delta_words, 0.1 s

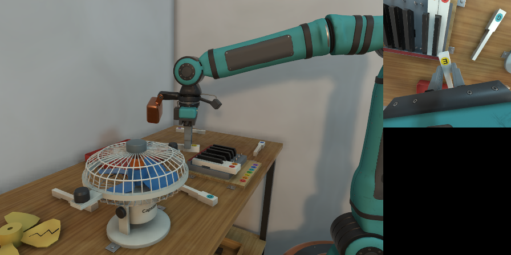R -5 267 778, 0 100 0, -9 0 -100, 22. Camera 373, 1 27 96, 100 -2 0

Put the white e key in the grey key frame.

R right 81 down 3 away 6 cw 13 close 22
